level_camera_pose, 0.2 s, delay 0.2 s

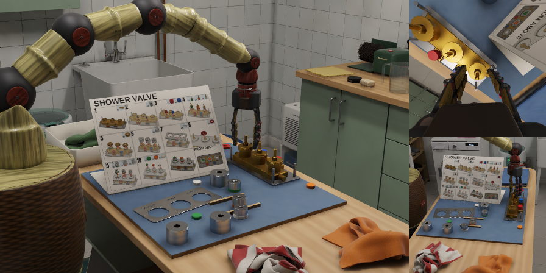R 144 660 1893, 0 100 0, -96 0 27, 59. Base. Camera 755, 0 32 95, 100 -1 0
R536665723500600500404500527059 B500500500

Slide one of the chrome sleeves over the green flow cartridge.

R540649712501600500402501519073
